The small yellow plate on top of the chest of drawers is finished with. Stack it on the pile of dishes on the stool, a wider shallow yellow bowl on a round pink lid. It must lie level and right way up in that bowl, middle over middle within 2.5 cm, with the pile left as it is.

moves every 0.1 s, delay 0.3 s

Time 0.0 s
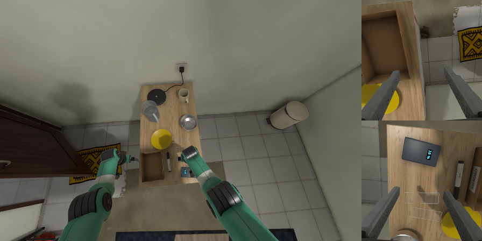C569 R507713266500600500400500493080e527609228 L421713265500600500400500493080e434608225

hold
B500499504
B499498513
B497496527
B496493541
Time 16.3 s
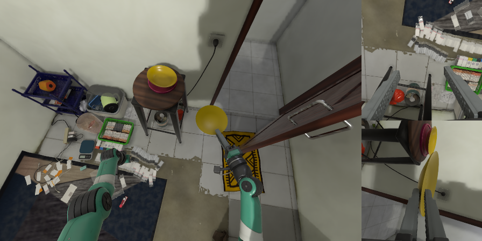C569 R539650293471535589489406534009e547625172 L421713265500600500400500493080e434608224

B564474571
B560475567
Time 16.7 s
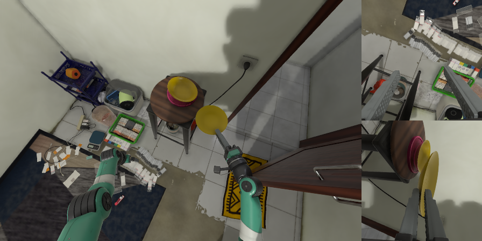C569 R539650293471535589489406534009e547625172 L421713265500600500400500493080e434607224

B543482549
B536484541
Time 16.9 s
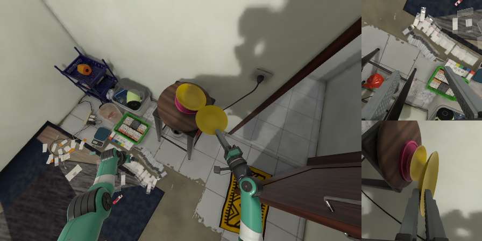C569 R539650293471535589489406534009e547625173 L421713265500600500400500493080e434608224

B529487532
B521491523
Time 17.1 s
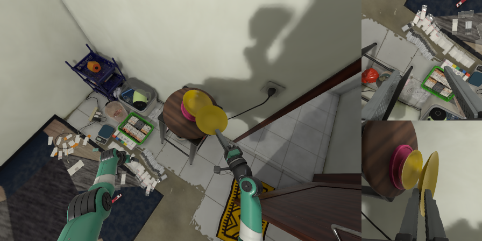C569 R539650293471535589489406533009e547625174 L421713265500600500400500493080e434608224

B512494514
hold
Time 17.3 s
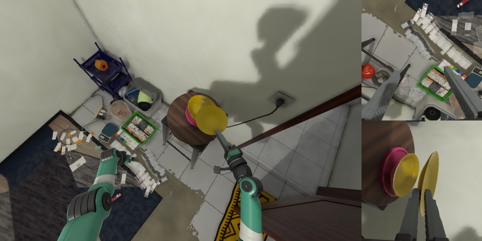C569 R539650293471535589489406534009e548625175 L421713265500600500400500493080e434607225

hold
hold
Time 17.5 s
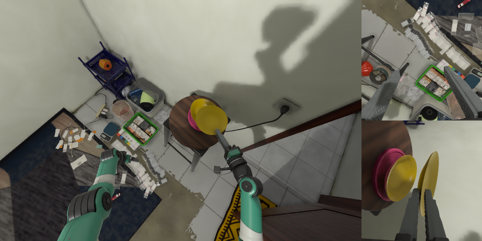C569 R539650293471535589489406533009e548625176 L421713265500600500400500493080e434608225

hold
hold
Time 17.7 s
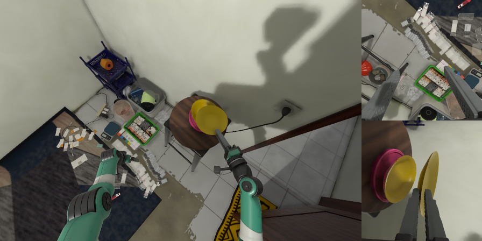C569 R539650293471535589489406534009e548625177 L421713265500600500400500493080e434607226

hold
hold
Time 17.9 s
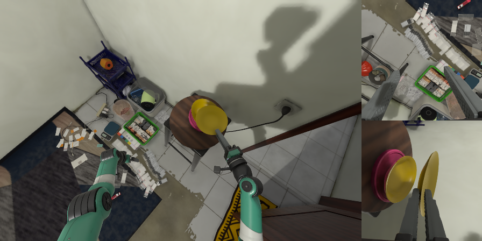C569 R539650293471535589489406534009e548625177 L420713265500600500400500493080e434607226

R501504510499498500500
R503510520498496499500
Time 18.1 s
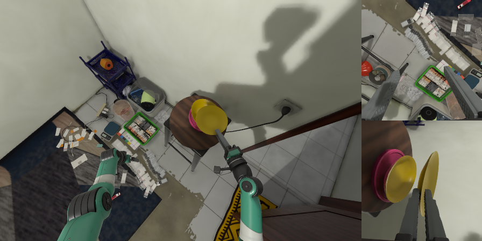C569 R539650293471535589489406534009e548625177 L421713265500600500400500493080e434607226

R504517533497494498500
R505524539496492498500
R505531541495491498500
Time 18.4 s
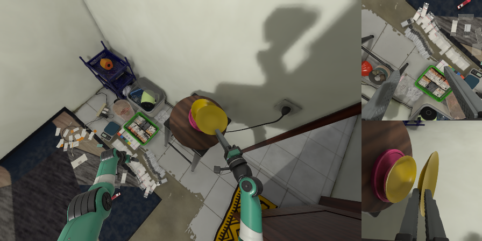C569 R539651293471536589489407534009e548625178 L421713265500600500400500493080e434607226

R505537538494491498500
R505540530495492497500
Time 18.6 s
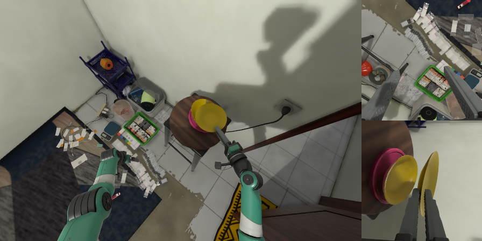C569 R539653298468537587487407535009e549626184 L421713265500600500400500493080e434607226

R503541521495493497500
R502536512496495498500
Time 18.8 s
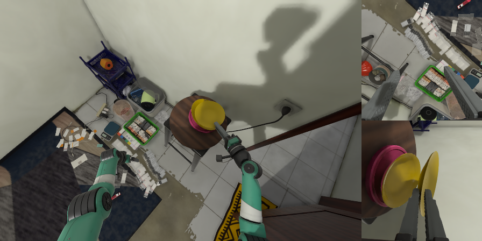C569 R540658305464540584484408536009e551625194 L420713265500600500400500493080e434607226

R501529507
R501522503
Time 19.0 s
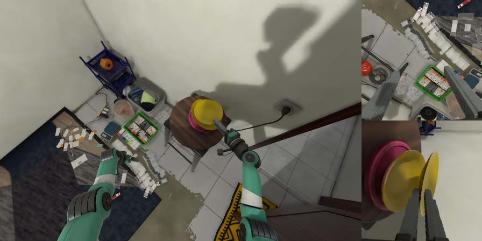C569 R541665312460543581481410538009e554623204 L421713265500600500400500493080e434608226

R500516500
R500509500
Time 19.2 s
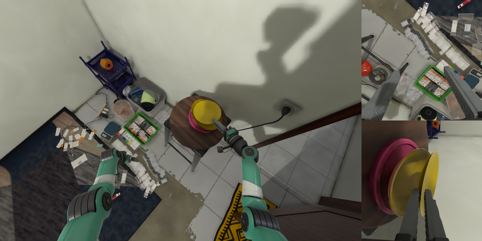C569 R542672314457545578478411539009e556621211 L421713265500600500400500493080e434608226

R500504500
hold
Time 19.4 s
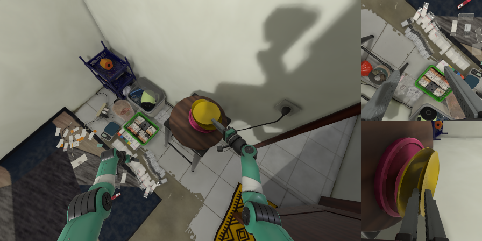C569 R542676315457546578478411540009e557620214 L421713265500600500400500493080e434607226

hold
hold
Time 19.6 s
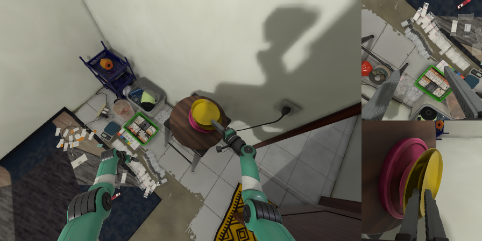C569 R542678315457546578477411540009e557619215 L421713265500600500400500493080e434607226

R500500500500500500510
R500499501499499500504
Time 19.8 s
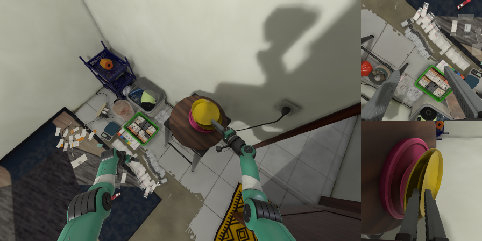C569 R542678315457546578477411540009e557619216 L421713265500600500400500493080e434607226

R499500501497499499500
R499502501495500497500
R499504501492500495500
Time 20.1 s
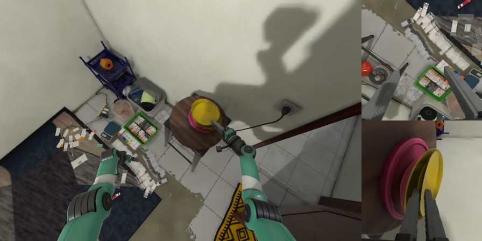C569 R542678315457546578478411540009e557619216 L421713265500600500400500493080e434607226

R499505501490500494500
R500505501489500494500
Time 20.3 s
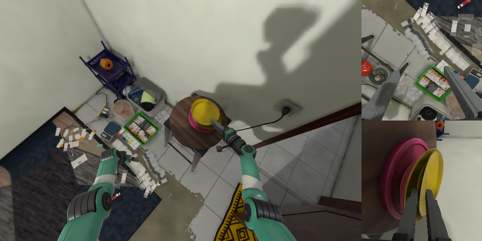C569 R542678315457547577477412541013e557619216 L421713265500600500400500493080e434607226

R500504500490500494500
R503499496
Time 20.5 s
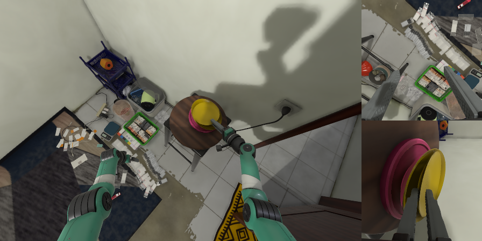C569 R541679315458551575475414545013e557619216 L421713265500600500400500493080e434607226

R506492491497501498500
R511483482501503500500
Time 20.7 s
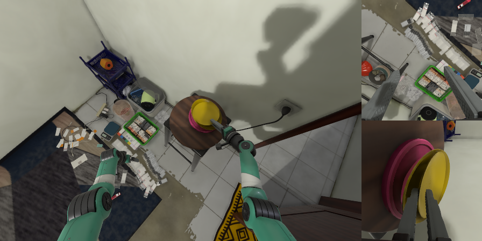C569 R541679316460558571472418550013e556619217 L421713265500600500400500493080e434607226

R515476475504505502540
R520470469507508503540
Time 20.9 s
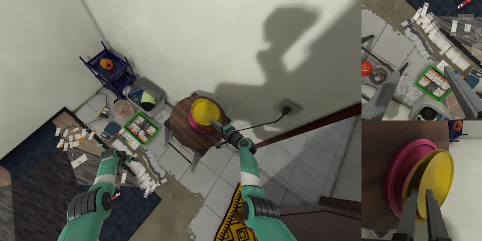C569 R541680315462562568469422554014e556618218 L420713265500600500400500493080e434607226

R523468465509511504540
R524469463509512504540
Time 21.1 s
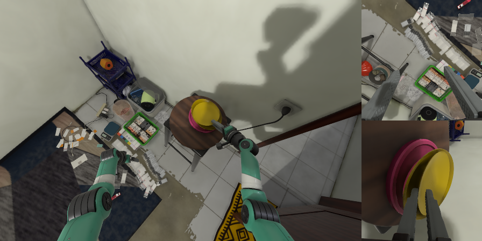C569 R543677313463563568470422555013e555620214 L421713265500600500400500493080e434607226

R523472464509512504538
R519478470507509503500
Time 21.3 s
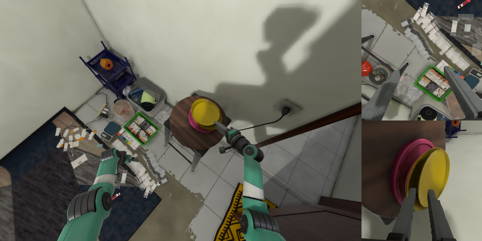C569 R546672308465560572473420553028e555623206 L421713265500600500400500493080e434607226

R515484477505506503500
R509491486
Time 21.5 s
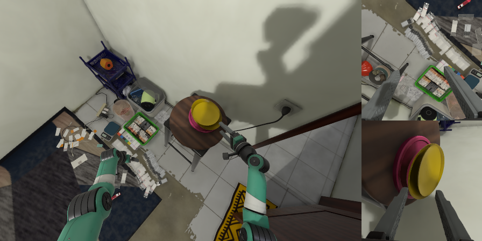C569 R550667301469555577479417551057e553625196 L421713265500600500400500493080e434607226

hold
R501499499501500500500
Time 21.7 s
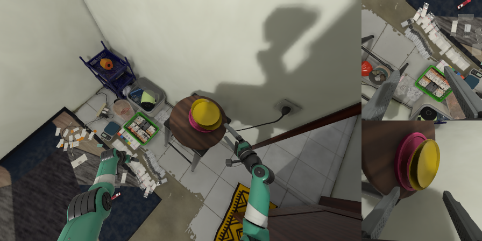C569 R554663295473551582484414548080e550626188 L421713265500600500400500493080e434607226

hold
hold
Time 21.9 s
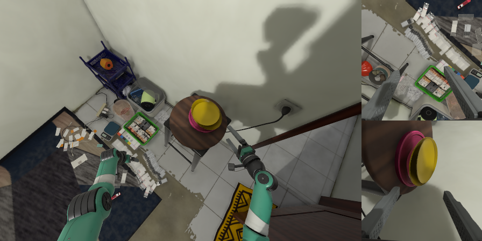C569 R556661292474549583486413547080e549626185 L421713265500600500400500493080e434607226

hold
hold
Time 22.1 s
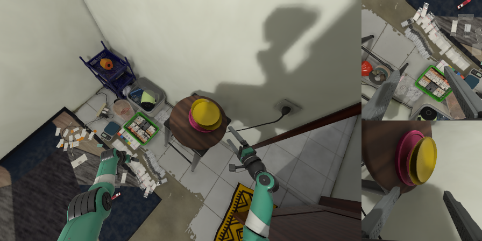C569 R556660292474549583486413547080e549626184 L421713265500600500400500493080e434607226

hold
hold
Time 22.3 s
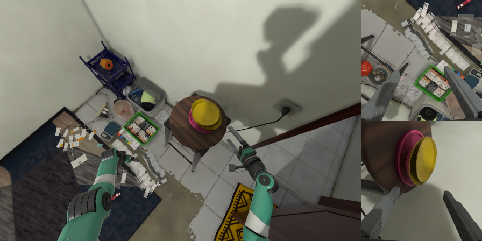C569 R556660292474548584486412546080e549626184 L421713265500600500400500493080e434607226

hold
hold
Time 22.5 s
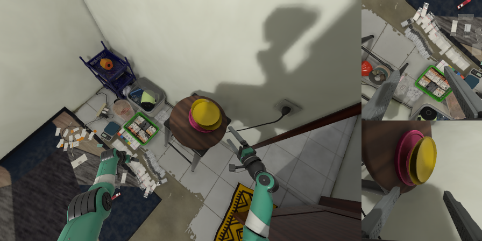C569 R556660292474548584486412546080e549626184 L421713265500600500400500493080e434607226

hold
hold
